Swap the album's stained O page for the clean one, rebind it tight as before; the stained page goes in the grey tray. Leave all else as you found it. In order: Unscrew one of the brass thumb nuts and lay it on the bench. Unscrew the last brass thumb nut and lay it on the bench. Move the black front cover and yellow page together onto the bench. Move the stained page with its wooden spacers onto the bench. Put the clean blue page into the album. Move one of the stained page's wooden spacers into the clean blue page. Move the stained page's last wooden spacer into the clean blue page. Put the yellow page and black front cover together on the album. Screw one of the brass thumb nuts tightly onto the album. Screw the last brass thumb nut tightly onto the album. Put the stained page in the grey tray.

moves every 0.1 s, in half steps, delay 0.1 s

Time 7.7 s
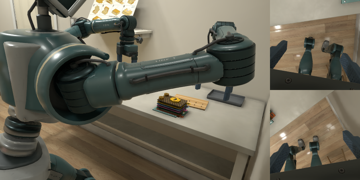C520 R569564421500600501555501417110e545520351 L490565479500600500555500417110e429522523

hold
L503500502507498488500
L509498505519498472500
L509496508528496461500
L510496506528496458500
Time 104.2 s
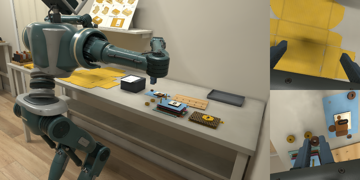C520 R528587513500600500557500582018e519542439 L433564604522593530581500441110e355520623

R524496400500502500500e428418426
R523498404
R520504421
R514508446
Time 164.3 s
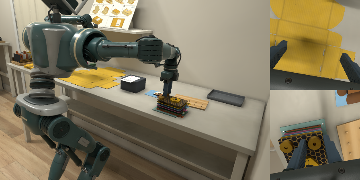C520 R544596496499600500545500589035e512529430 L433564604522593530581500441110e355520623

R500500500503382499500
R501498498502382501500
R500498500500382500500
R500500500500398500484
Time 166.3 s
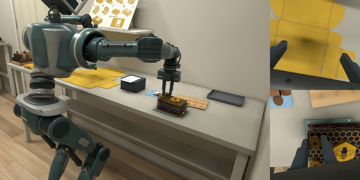C520 R544596496501600500586499449025e511528429 L433564604522593530581500441110e355521623

R502502501499620502500
R502502501500618500500
R502502501500616500500
R502502501500618500500
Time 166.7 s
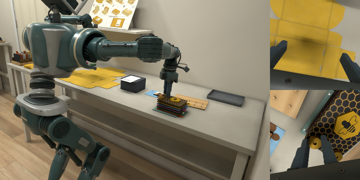C520 R544596496500600500513500401025e512528430 L433564604522593530581500441110e355521623

R502502501498618499500
R503502499498616499500
R501502498498618499500
R501502498498620499500
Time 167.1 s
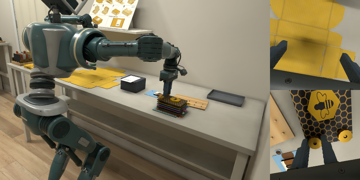C520 R544596496500600500431500427025e512528430 L433564604522593530581500441110e355521623

R501502498499618502500
R501502498499608502500
R500502500497568501500
hold
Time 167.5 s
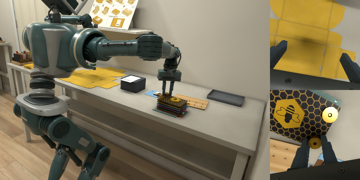C520 R544596496500600501400500506025e511527430 L433564604522593530581500441110e355521623

hold
hold
R500502500502450501510
R500500500502400501500
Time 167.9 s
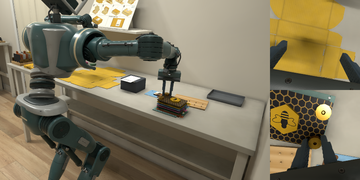C520 R544596496500600500401500517025e512527430 L433564604522593530581500441110e355521623

R500500500502384501500
R500500500500382500500
R500500500500382500500
R500500500502384501500e502508501
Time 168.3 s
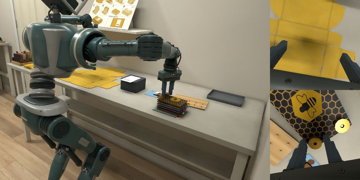C520 R544596496500600500421500439035e512527430 L433564604522593530581500441110e355521623

R500500500502384501500
R500500500503382499500
R500500500500382500500
R500500500500382500500
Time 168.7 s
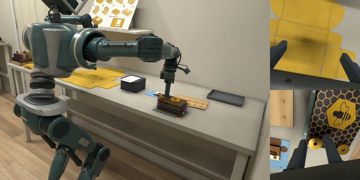C520 R544596496500600500497500400035e511528430 L433564604522593530581500441110e355520623

R500500500502382501500
R500500500502382501500
R500500500501382498500
R500500500501382498500
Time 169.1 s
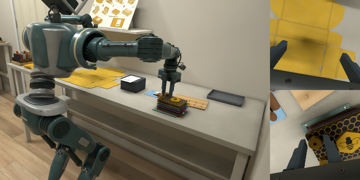C520 R544596496500600500577500436035e512528430 L433564604522593530581500441110e355521623

R500498500502382501500
R500500500502384501500
R500500500500382500500
R500500500500382500500
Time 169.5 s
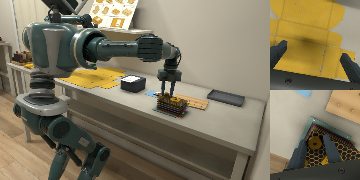C520 R544596496500600500598500519035e511528430 L433564604522593530581500441110e355521623

R499500502502384501500
R500500500503382499500
R500500500503382499500
R500500500500382500500
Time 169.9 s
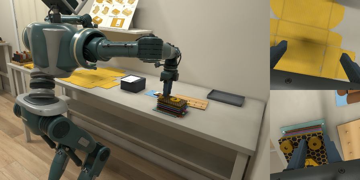C520 R544596496500600500546500589035e512528430 L433564604522593530581500441110e355521623

R500500500500382500500
R500500500503382499500
R500500500503382499500
R500500500500400500484
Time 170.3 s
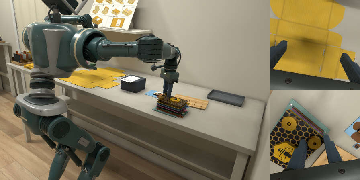C520 R544596496500600500459500591035e512528430 L433564604522593530581500441110e355520623

R500500500500482500500e502508501
R500500500500570500500
R500500500500610500500
R500500500497618501500
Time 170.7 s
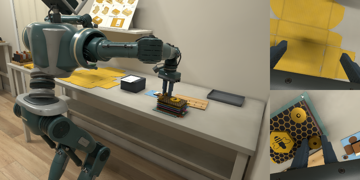C520 R544596496500600500445500584025e512529429 L433564604522593530581500441110e355520623

R500500500497618501500
R500500500498616499490
R500500500498616499500
R500500500498616499500
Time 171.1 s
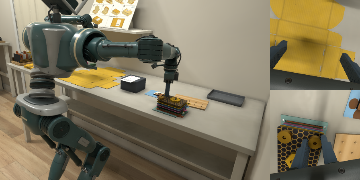C520 R544596496500600500531500595025e512529429 L433564604522593530581500441110e355520623

R500500500499618502500
R500500500499618502500
R500500500497620501500
R500502500498618499500
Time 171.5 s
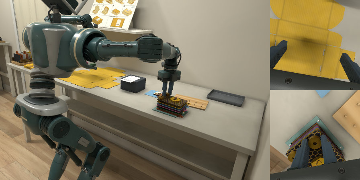C520 R544596496500600500593500536025e512528430 L433564604522593530581500441110e355520623

R500502500498618499500
R500502500499618502500
R500502500499618502500
R500502500500616500500
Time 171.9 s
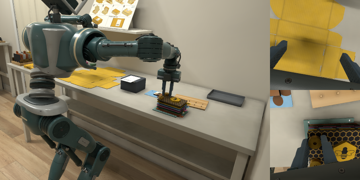C520 R544596496500600500586500448025e512528430 L433564604522593530581500441110e355520623

R500502500500618500500e499506497
R502502501499618502500
R502500501499618502500
R503502499500618500500
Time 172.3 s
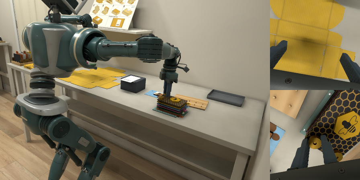C520 R544596496500600500514500401025e512529430 L433564604522593530581500441110e355520623

R503502499498618499500
R503502499498618499500
R501502498498618499500
R501502498498618499500
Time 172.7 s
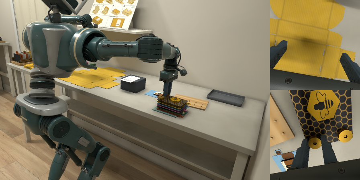C520 R544596496500600500431500428025e512528430 L433564604522593530581500441110e355520623

R501502498497620501500
R501502498499600502510
R500502500499518502500
R500500500500430500500
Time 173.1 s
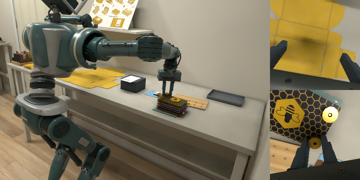C520 R544596496500600500400500504029e512528430 L433564604522593530581500441110e355520623

R499500502500388500500
R498500499500382500500
R500500500502384501500
R500500500502384501500
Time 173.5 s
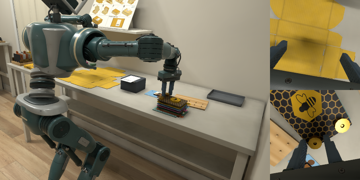C520 R544596496500600500421500439035e512528430 L433564604522593530581500441110e355520623

R500500500502382501500
R500500500500382500500
R500498500500382500500
R499500502502380501500
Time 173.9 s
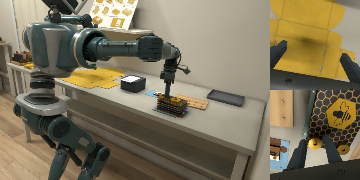C520 R544596496500600500497500400035e512528430 L433564604522593530581500441110e355520623

R500500500502382501500
R500500500503384499500
R500500500503382499500
R500500500500382500500
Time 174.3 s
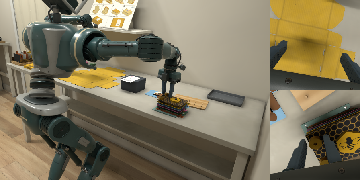C520 R544596496500600500577500436035e512528430 L433564604522593530581500441110e355520623

R500500500500382500500
R500500500500382500500
R500500500502382501500e499508497
R500498500502382501500
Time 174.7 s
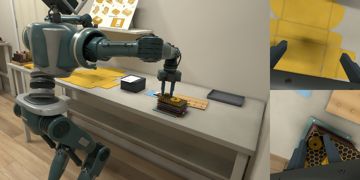C520 R544596496500600500598500520035e512528430 L433564604522593530581500441110e355520623

R500500500503384499500
R500500500501384498500
R500500500500382500500
R500500500502382501500
